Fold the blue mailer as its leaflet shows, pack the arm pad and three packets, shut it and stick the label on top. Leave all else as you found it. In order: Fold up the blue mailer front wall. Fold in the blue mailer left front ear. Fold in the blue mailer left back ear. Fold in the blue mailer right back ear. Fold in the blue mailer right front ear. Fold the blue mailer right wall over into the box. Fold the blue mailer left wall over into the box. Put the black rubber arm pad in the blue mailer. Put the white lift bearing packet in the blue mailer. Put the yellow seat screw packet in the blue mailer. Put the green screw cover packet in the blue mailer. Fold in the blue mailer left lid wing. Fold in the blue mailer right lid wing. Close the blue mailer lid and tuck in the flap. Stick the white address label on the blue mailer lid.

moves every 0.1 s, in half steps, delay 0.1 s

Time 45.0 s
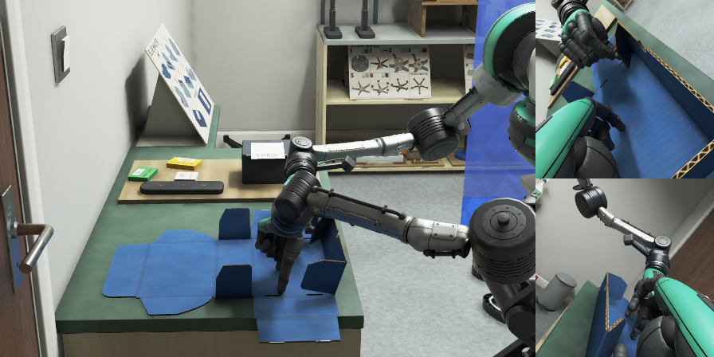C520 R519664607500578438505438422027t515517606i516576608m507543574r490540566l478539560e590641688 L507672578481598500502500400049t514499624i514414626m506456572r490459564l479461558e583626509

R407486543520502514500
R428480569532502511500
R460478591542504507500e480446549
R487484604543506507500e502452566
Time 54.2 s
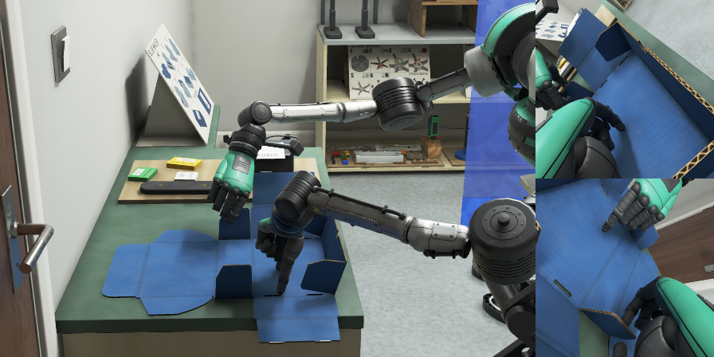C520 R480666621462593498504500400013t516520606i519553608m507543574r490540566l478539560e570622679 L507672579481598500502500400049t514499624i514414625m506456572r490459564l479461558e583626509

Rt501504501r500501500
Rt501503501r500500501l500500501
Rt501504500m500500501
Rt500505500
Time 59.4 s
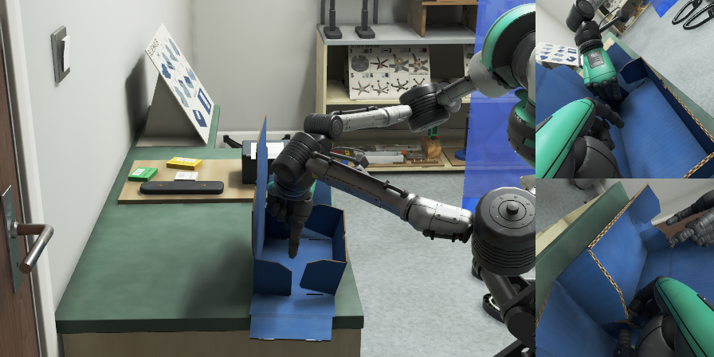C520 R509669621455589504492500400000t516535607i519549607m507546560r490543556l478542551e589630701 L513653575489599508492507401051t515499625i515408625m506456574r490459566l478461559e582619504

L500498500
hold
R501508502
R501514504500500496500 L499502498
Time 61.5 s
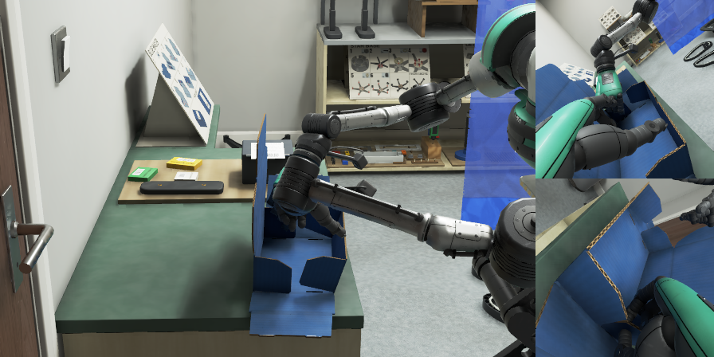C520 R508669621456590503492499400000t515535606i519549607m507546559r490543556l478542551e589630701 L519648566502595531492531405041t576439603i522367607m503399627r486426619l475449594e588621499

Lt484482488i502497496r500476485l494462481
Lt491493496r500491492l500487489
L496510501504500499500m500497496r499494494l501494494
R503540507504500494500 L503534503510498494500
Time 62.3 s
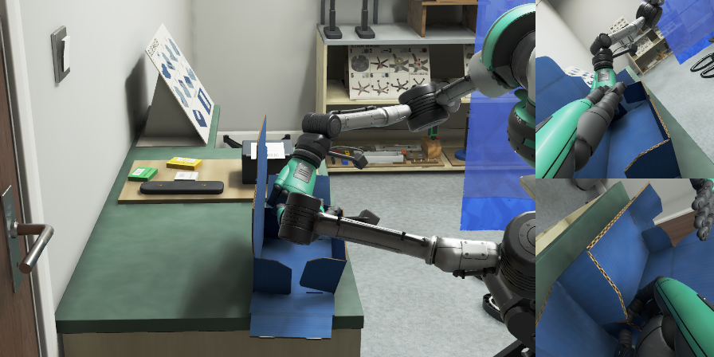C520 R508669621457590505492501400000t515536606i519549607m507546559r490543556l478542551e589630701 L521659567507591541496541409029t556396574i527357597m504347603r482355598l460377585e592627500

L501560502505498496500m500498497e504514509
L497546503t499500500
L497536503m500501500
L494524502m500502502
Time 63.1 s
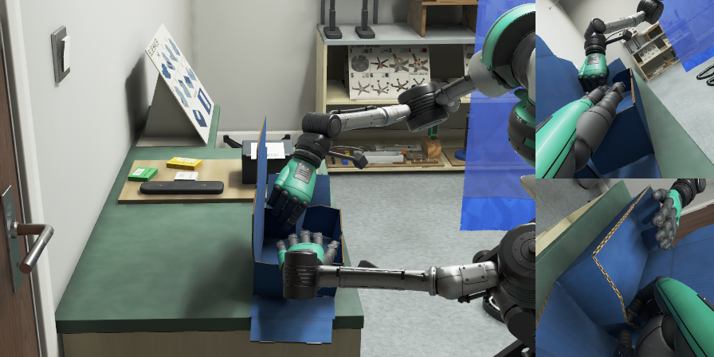C520 R508669621457590506492503400000t515535606i519549607m506546559r490543556l478542551e588630701 L522674568510588547499547412029t555396574i527357597m504347602r482355598l460377585e592633505

L482518509t500501501
L486518508t501501501
L490520508499500498500t501501501
L493524505499500496500
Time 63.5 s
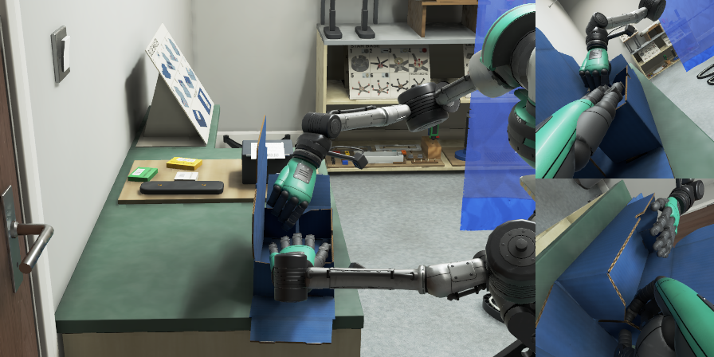C520 R508669621456590506492503400000t515536606i519549607m506546559r490543556l478542551e588630701 L518676570511588547499547412029t555396574i527357597m504347602r482355598l460377585e588633509

L495528504500500494500t499500502
L497532503500500494500
L499536503498500494500t499501502
Lt496500503
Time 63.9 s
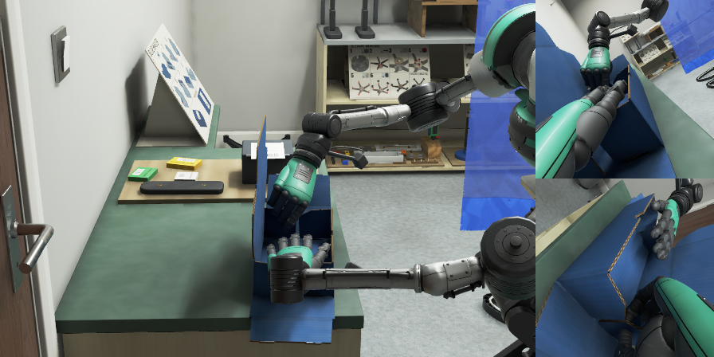C520 R509669621457590506492503400000t515536606i519549607m506546559r490543556l478542551e588630700 L518676570513587547501547412030t559397573i527357597m504347602r482355598l460377585e587632510

hold
Lt497501504
Lt495500504
R502538510t503516491i503487490m500500502 Lt494499504
R502532510t501504498i501496498m500500501 Lt493499503
R502526510t500499500i500501500
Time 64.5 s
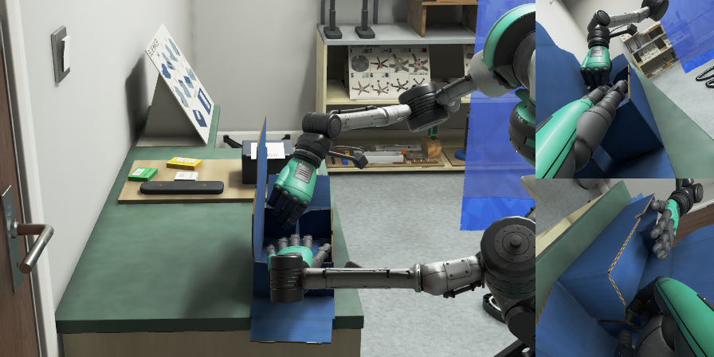C520 R509669621457590506492503400000t515536606i519549607m506546559r490543556l478542551e588630700 L518676570514588546501547412031t560397574i527357597m504347602r482355598l460377585e587632510

R499518509t501498500 Lt493499503
R495512509t501498500i499502501 L500536504t493499503
R493510509t500497500i499502501
R492510507t501494501i499511500m500500503r500499502l500499501 Lt492499503
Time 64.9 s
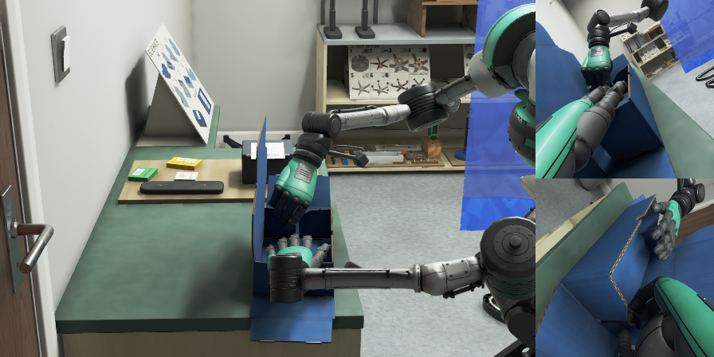C520 R509669622458591507492504400000t515534606i519551608m506546560r490543556l478542551e588630700 L518676570513588546501547412030t558397574i527357597m504347602r482355598l460377585e587632510

R492508507t501490500i498516499m500498506r500499504l501498505 Lt494500503
R494502507t501491500m500495511l500498503 Lt494500503
R495490504t501497500m500496514r500498506l501498506
R498474501496500495500t501502500m500500515r500499505 Lt496500502
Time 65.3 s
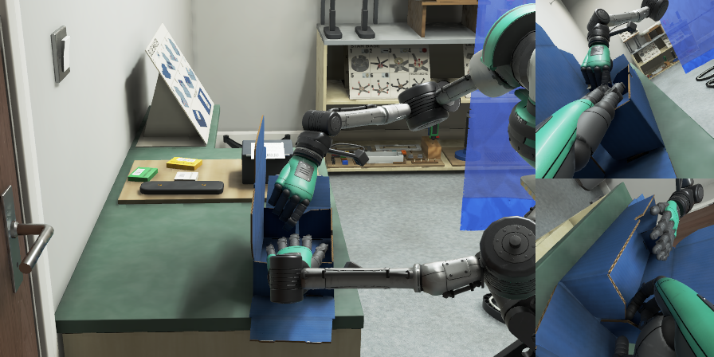C520 R510668623458591506492503400016t516523607i517566608m506543566r490542560l478540554e588629701 L518676570513588546501547412029t554396575i527357597m504347602r482355598l460377585e587632510

R504450499485496482500m500502512r500499505 Lt496499502
R508428503475492473500m500502503r500500502l500500502
R513412527469490469500m500500497r500500502 Lt496500502
R515410554469490469500m500500496 Lt497500502
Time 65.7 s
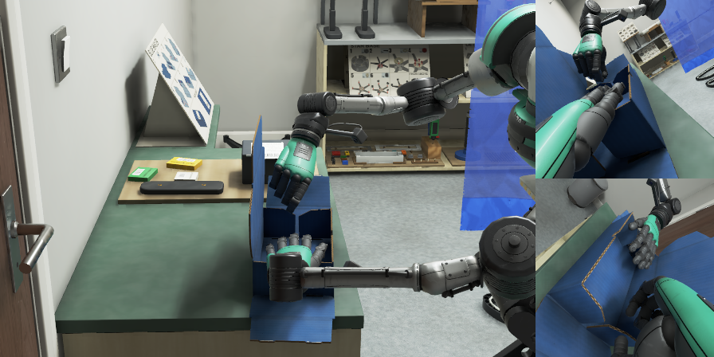C520 R512658623468595496495494400015t517526607i517568608m506544579r490540565l479539558e587626702 L518676570513588546501546411029t554396575i527357597m504347602r482355598l460377585e587632510

R509426574477494479500
R506448575487496488500m500500499 Lt499501502
R503468561492498490500
R499480541495498493500
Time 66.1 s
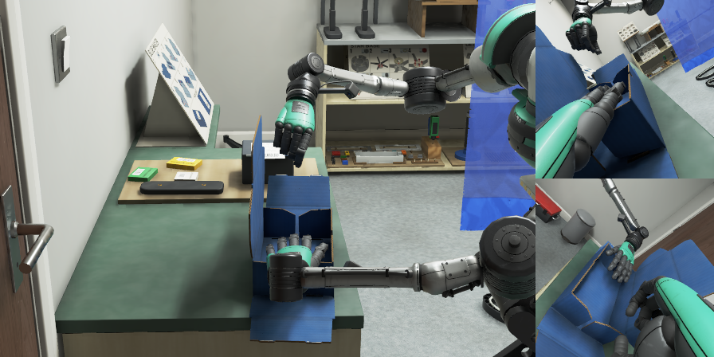C520 R516640638484596478498477403014t517526607i517568608m506544575r490541566l478539559e591621710 L518676570513588546501546411029t554396574i527357597m504347602r482355598l460377585e587632510

R497492520 Lt499501502
R496500506499500498500
Lt499501502
hold
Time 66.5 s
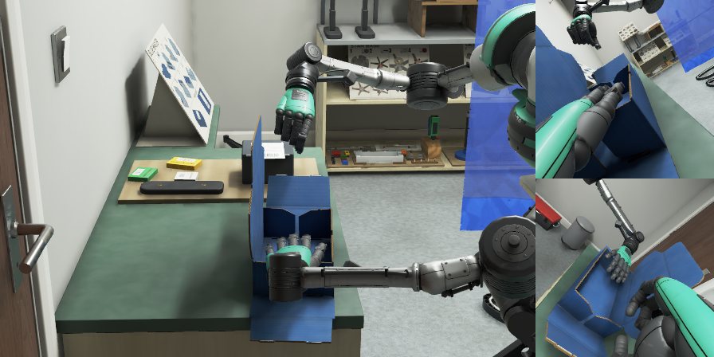C520 R517638642486596476498476403014t517526607i517568608m507544575r490541566l478539559e592620711 L517676570513588546501546411029t554396574i527357597m504347602r482355598l460377585e587632510

hold
Lt498501502
hold
Lt499500502
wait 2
Lt500502502
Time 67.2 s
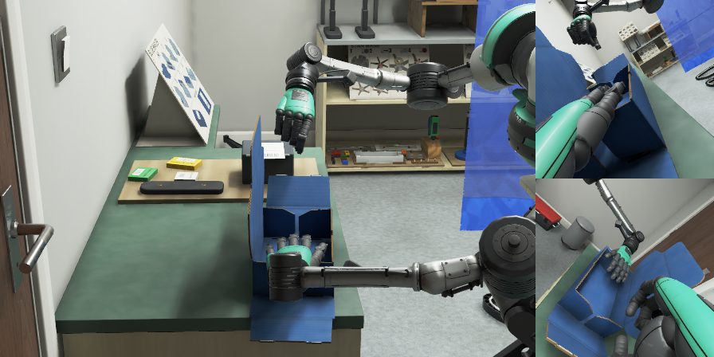C520 R517638642486596476498476403014t517526607i517568608m507544575r490541566l478539559e592620711 L518676570513588546501546411029t555396574i527357597m504347602r482355598l460377585e587632510

hold
hold
Rt500499502i500502504m500500502
Rt501492510i500511513m499502515 Lt503502502
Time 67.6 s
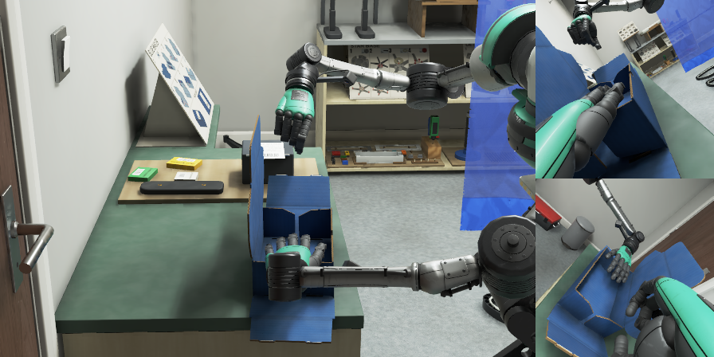C520 R516638642486596476498476403015t517526607i517568608m507544575r490541566l478539559e592620711 L517676570513588546501546411029t554396574i527357597m504347602r482355598l460377585e587632510

Rt501479517i502525517m498515536
Rt500469515i506533512m499547547
Rt500470506i505525503m501559534 Ll500500499
Rt497481500i505512499m502543514 Lt499501502
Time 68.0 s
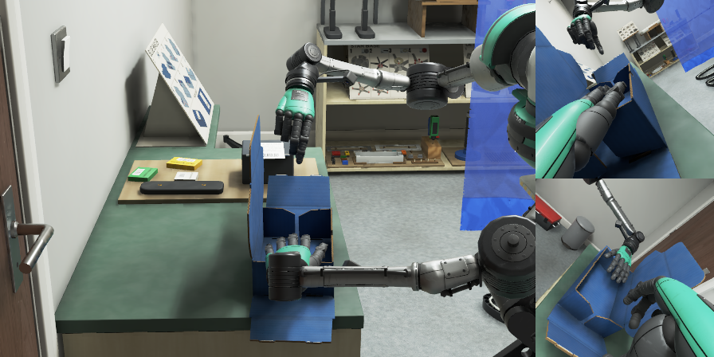C520 R517638642486596476498476403081t518496625i521603625m505583625r490541566l478539559e592620711 L517676570513588546501546411030t556397574i527357597m504347602r482355598l460377585e587632510

Ri502503499m501524501 Lt498500501
Rt498497499 Lt497500501l501500500
Rt499503501i501499500m500499500 Lt497499501l501499499
R499506513498500501500t500508502i500493501m500490500 Lt497499501
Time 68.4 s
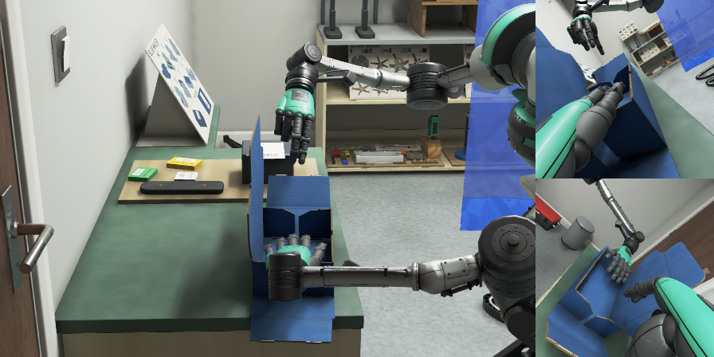C520 R517638642486596476498476403096t515489623i523604625m506605626r490541566l478539559e592620711 L517676570513588546501546411029t554395574i527357597m504347602r482355598l461377584e587632510

R504510533494500502500t500513501i500489500m500489499 Lt496499501l500499500
R507516555489498504500t500513500m500489499 Lt497500501
R509522572488498507500t500510499m500488500e548494530 Ll500501502
R510526580486498508500t500510499i501494499m500488500e550492530 Lt498501502l499501501
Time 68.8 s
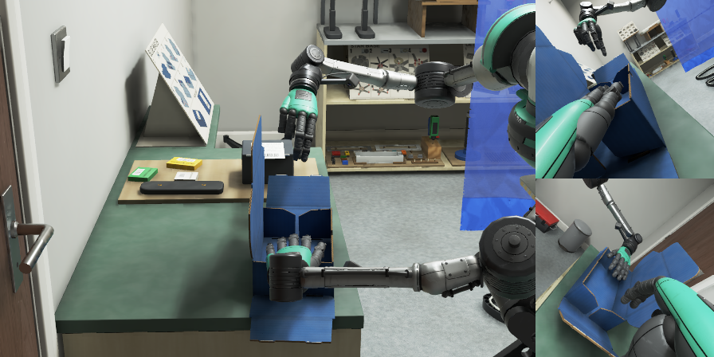C520 R519641653482594470500469405073t515504624i523592625m506590625r490541566l478539559e600620716 L517676570513588546501546411028t552394573i527357597m504347602r482355598l461376584e587632510

R512526579485496506500t500512500i500489500m500488500e546494525 Lt497500502l500501501
R509542561487496505500t500507500i500487500m500494500 Lt497500502
R502566538488498503500t500505500i500489500m500495500 L504536499l500501500
R497580503487498501500t500503500i500495500m500496500 Ll499499498
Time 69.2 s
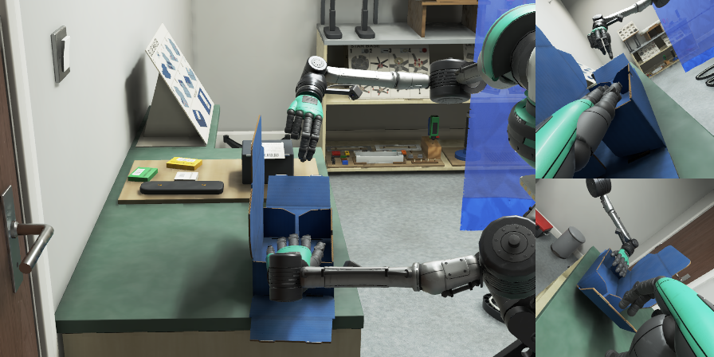C520 R521650666479589459503459409051t515513624i524579625m506579625r490541566l478539559e608621719 L517676570513588546501546411027t551394573i527357597m504347602r482355598l461379588e587632510

R494580474487498501500t500503500i500497500 Ll499498497
R491558450487496501500t500501500m500499500 Lt498501502
R489528433485496500500t501510499i500494499m500495499r500500498l501500499 Lt498501503
R488508432485496500500t500502500i500499500m501500500r500499500l501500500
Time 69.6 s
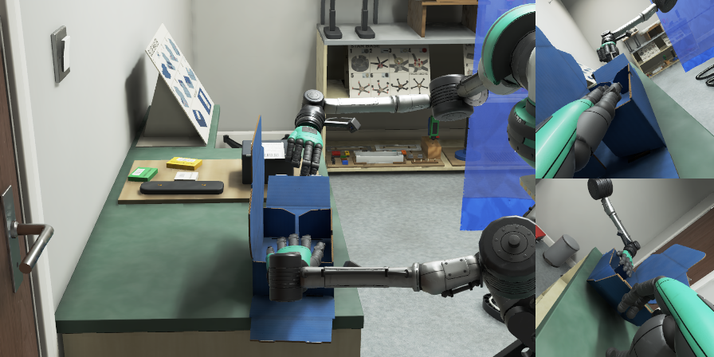C520 R521661656479583449506449414043t515517624i524575625m506576625r490541566l479539559e606630713 L517676570513588546501546411027t550394573i527357597m504347602r482355598l460379588e587632510

R489498440489498500500i500501500m500501500 Lt498500503
R491490445494500500500m500503501r500500501l500500501e492508490
R492484447e491502495 Lt498501502
R490480448498500501500e488502492 Lt498501502
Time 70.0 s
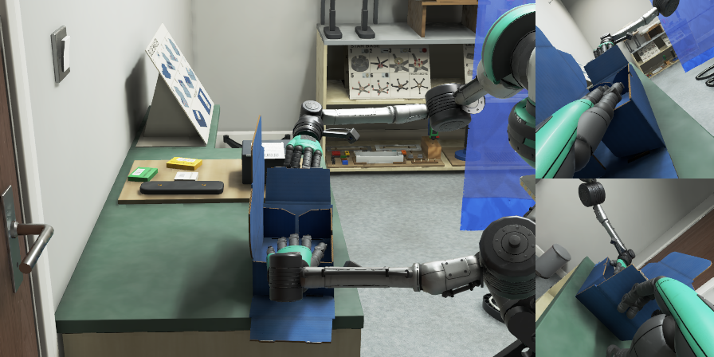C520 R520658644480580444507444417043t515518624i524576625m506576625r490540566l479539559e604633710 L518676570513588546501546411028t552395574i527357597m504347602r482355598l460379588e587632510

R490478446496500500500
R491480443494498500500 Lt499501502
R492484441494498500500
R492494441 Lt498500502l500498496
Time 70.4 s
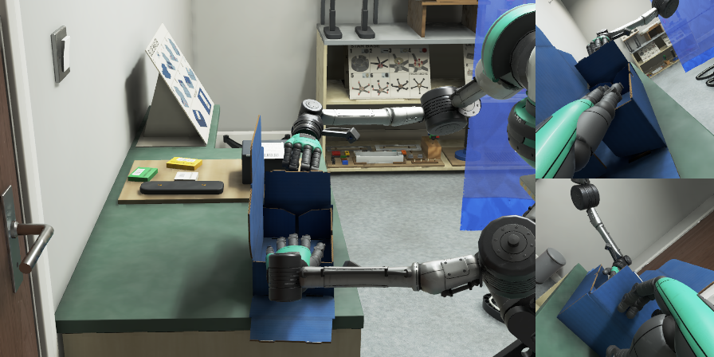C520 R519654631480578441508441420043t515518624i524576625m506576625r490540566l479539560e601635706 L517676570513588546501546411028t551395574i527357597m504347602r482355598l460379588e587632510

R490506446497500499500 Ll500497496
R491520454504502499500 Ll500497495
R493530460513502499500i501505501 Lt499501502l499498496
R496534467525504497500i501506501 Ll500501500
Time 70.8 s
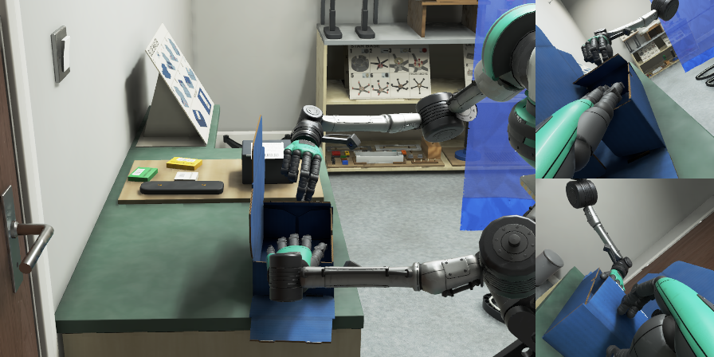C520 R519655623480579442507442419042t515518624i523573625m506577625r490540566l479539560e599637703 L518676570513588546501546411028t553395574i527357597m504347602r482355598l461378587e587632510

R494534474535508497500i501504501 Lt499502502
R496530484543510496500 Lt500502502l500501500
R499524492550510496500 Lt499501502l499496495
R500518500550510496500m500499500e466460507 Lt501501502l499495493
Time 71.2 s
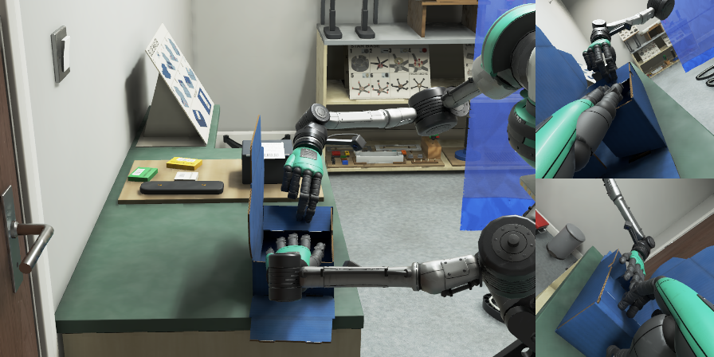C520 R519662619479592467502466406046t515518624i524579626m506577625r490540566l479539560e595633703 L517676570513588546501546411028t552395574i527357597m504347602r482355598l461382591e587632510

R499512509548510496500i500498500 Ll499495492
R496512512535508497500i500497500 Lt498500501l499496494
R495514509516504498500 Ll499497494
R495514504i499496500m500498499 Lt496500501l499497495
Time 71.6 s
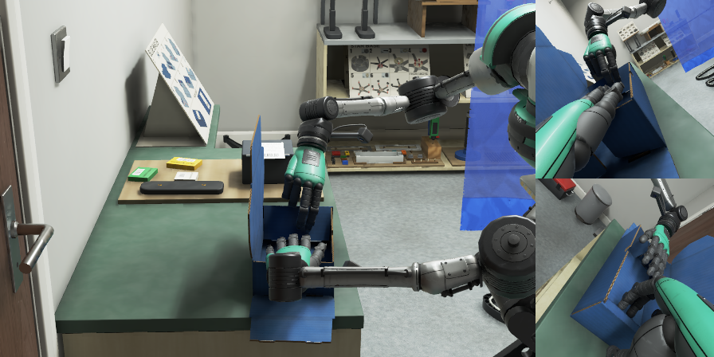C520 R520664621479598496495495400046t515518624i524579626m506577626r490540566l479539560e588626704 L517676570513588546501546411028t553395574i527357597m504347602r482355598l460378587e587632510

R495516504500500500500i499496500 Lt496500502l499498495
Ri499496500m500498500 Lt497500502l500498495
R494508502 Ll500498495
Ll500497494
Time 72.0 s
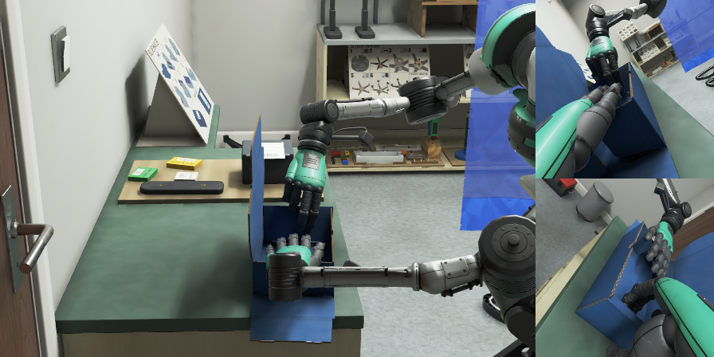C520 R520666622479598497495495400044t515518624i523577626m506576625r490540566l479539560e589627704 L517676570513588546501546411027t551394574i527357597m504347602r482355598l460377585e587632510

Ri500497499 Ll499497493
Ll500499496
Rt500504500i500498500 Ll499498494
Ri500499500 Ll499498495
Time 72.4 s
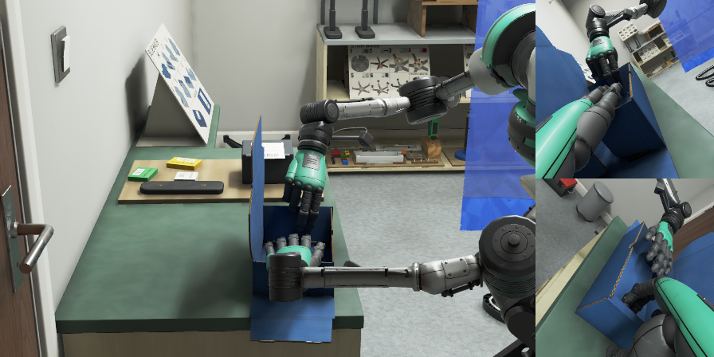C520 R520666622479598497495496400043t515518624i523576625m506575625r490540566l479539560e589627704 L518676570513588546501546411027t551394574i527357597m504347602r482355598l460375581e587632510

Rt500504500i501500500m501500500 Ll499498497
Rt500504500i500499500m501500500
Ri500499500m500501500 Ll500501501
Rt500503500i500499500m499500500 Ll501501502
Rt500503500 Ll501501503
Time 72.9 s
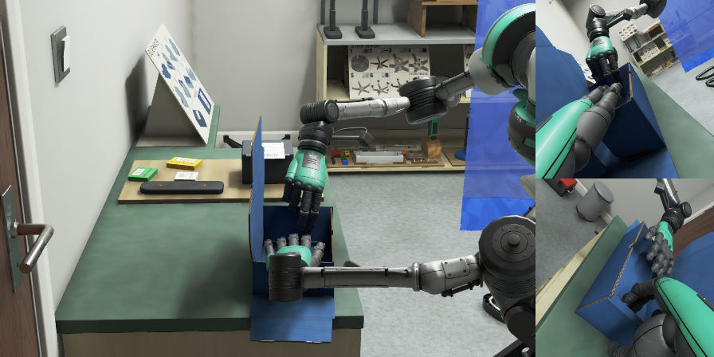C520 R520666622479598497495496400038t515523624i524577626m507576625r490540566l479539560e589627704 L517676570513588546501546411027t551394574i527357597m504347602r482355598l459373577e587632510

Rt500503500 Ll501501503
Rt500503500i500499500 Ll500502503
Rt500503500 Ll500502503
Ll500502503
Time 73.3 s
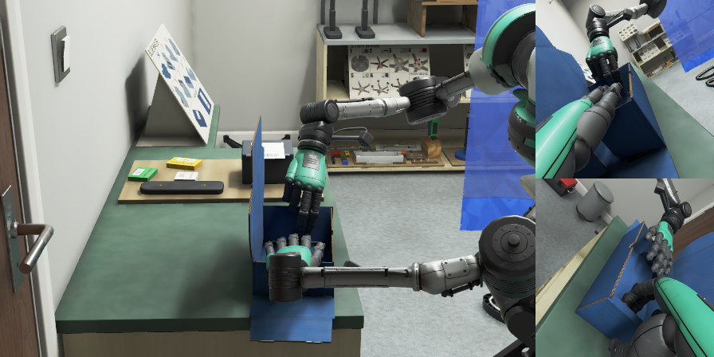C520 R520666622479598497495496400035t515527624i524577626m506576625r490540566l479539560e589627704 L518676570513588546501546411027t551394574i527357597m504347602r482355598l460375581e587632510

Rt500503500
Ll500501502
Rt499502500 Ll500501502
Rt499502500 Ll500501502
Rt500502500
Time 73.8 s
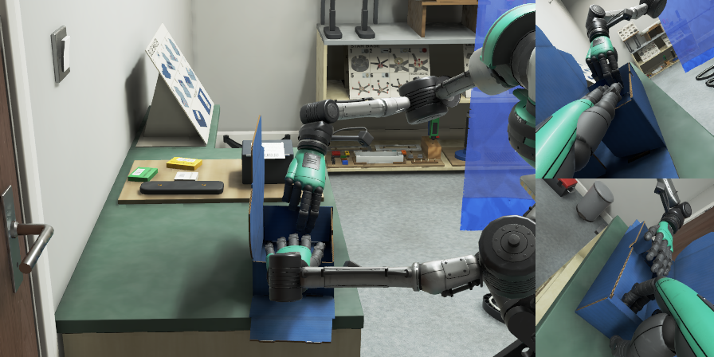C520 R520666622479598497495496400032t515530624i524577626m506576625r490540566l479539560e589627704 L518676570513588546501546411027t551394574i527357597m504347602r482355598l460377584e587632510

Rt500502500
Rt500502500
Rt500502500
Rt500502500 Lt498501503
Rt500502500
Rt500502500
Rt500502500
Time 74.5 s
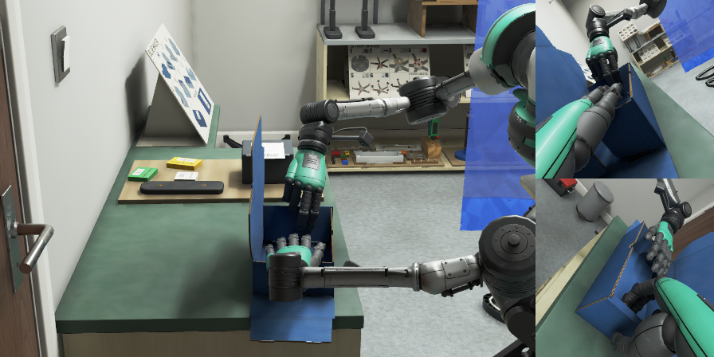C520 R520666622479598497495496400027t515535624i524577626m506576625r490540566l479539560e589627704 L518676570513588546501546411028t551395574i527357597m504347602r482355598l460377585e587632510

Rt500502500
Rt500502500
Rt500502500 Lt498500502
R494508500t500503500
R494514500t500507497i499495499m500495499 Lt498501502
R494520500t502521491i499487498m500488497r500500497l500500498 Lt497501502
R494524500499500498500t504533482i498480496m500482494l501500497 Lt498501502
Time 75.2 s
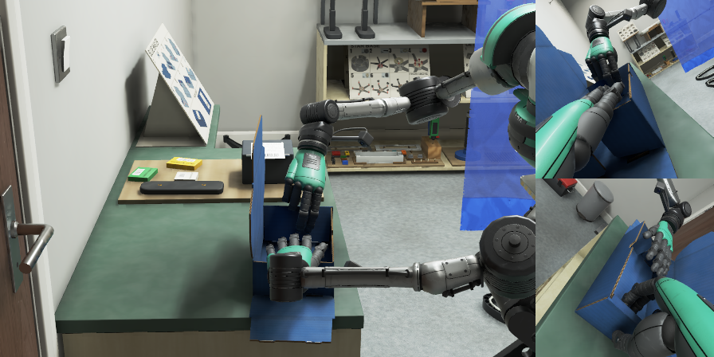C520 R520666622479598497495495400024t515537624i524577625m506576625r490541565l479539560e589627704 L518676570513588546501546411028t553395574i527357597m504347602r482355598l460377585e587632510

R496528501t505535480i498482496m500484494r500500497 Lt499501502
R496532500t505535481i499486496m500487496r500501498l501501497 Lt499500502
R497536497t504534481r500501498 Lt498500501
R497538499i499490497r500501498l500500498 Lt498500501
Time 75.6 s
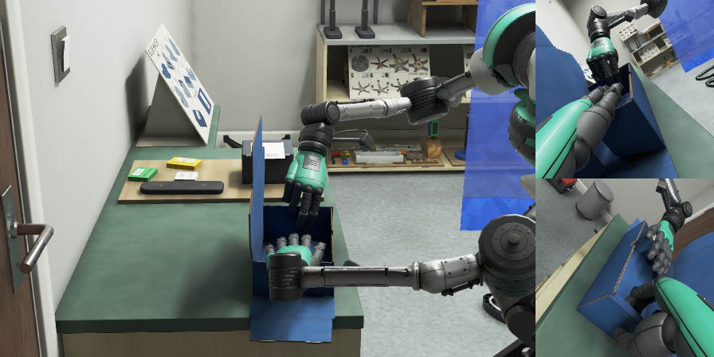C520 R519667622477597497495496400008t516540623i523564623m506563622r490544561l479540556e589627704 L518676570513588546501546411028t553395574i527357597m504347602r482355598l460377585e587632511

R497540499l500500498 Lt499501502
R497542497l500500498 Lt500502502
R497542497r500499499l500501498 Lt501502502
Rl500501498 Lt499501502
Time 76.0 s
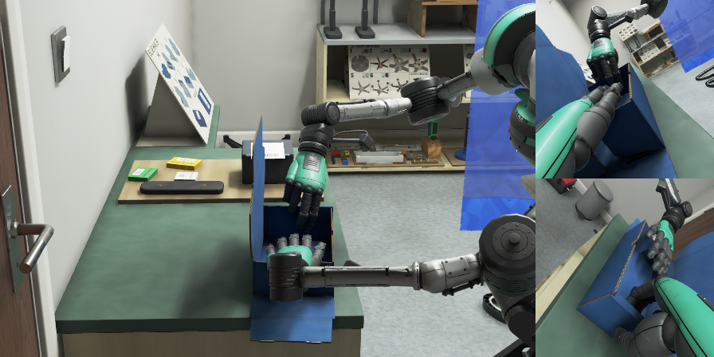C520 R519667622477597496495495400008t516541623i523564623m506563622r490546560l479540553e589627704 L518676570514588546501546411028t550395574i527357597m504347602r482355598l460377585e587632511

R497544497 Lt499500502
Lt498500502
hold
Rl500501499 Lt500502502
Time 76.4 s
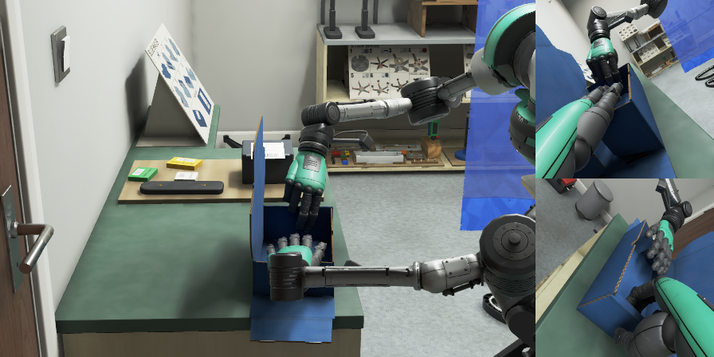C520 R519667622477597496495495400008t516541623i523564623m506563622r490546560l479541552e589627704 L518676570513588546501546411027t551394574i527357597m504347602r482355598l460377585e587632511

hold
Lt500501502
Lt499500502
hold
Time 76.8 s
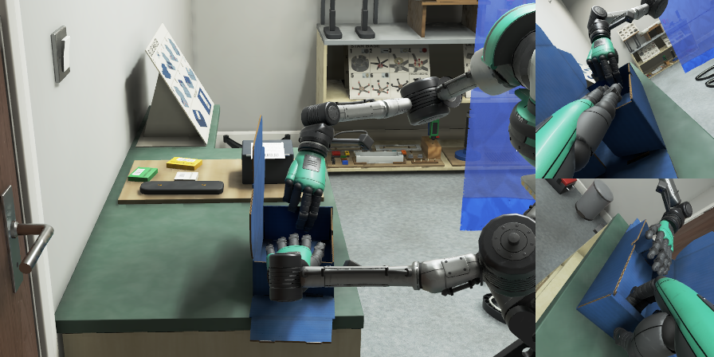C520 R519667622477597496495495400008t516541623i523564623m506563622r490546560l479541551e589627704 L518676570514588546501546411028t552395574i527357597m504347602r482355598l460377585e587632511

Lt499501502
hold
hold
Lt501502502
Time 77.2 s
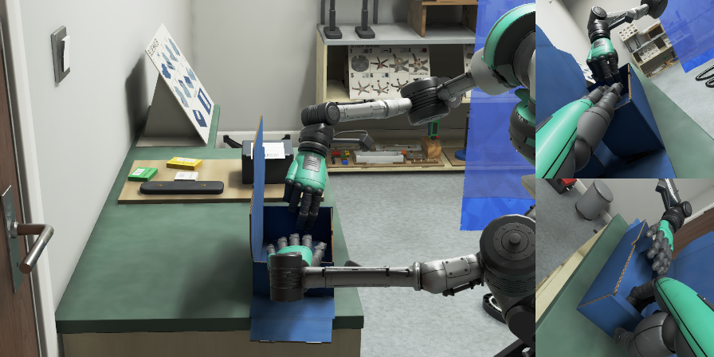C520 R519667622477597496495495400008t516541623i523564623m506563622r490546560l479541551e589627704 L518676570514588546501546411028t551394574i527357597m504347602r482355598l460377585e587632511

Lt501502502
Lt502502502
hold
Lt501501502
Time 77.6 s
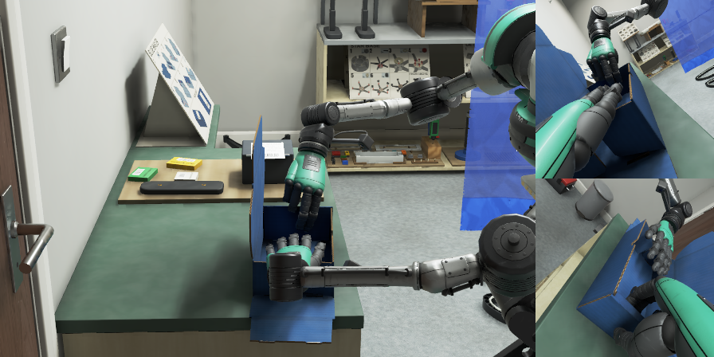C520 R519667622477597496495495400008t516541623i523564623m506563622r490546560l479541551e589627704 L518676570514588546501546411028t551395574i527357597m504347602r482355598l460377585e587632511

hold
R491506499501500497500
R493510498507502495500 Lt498501501
R495516493510504494500t505534482i499490497m499490496 Lt498501501
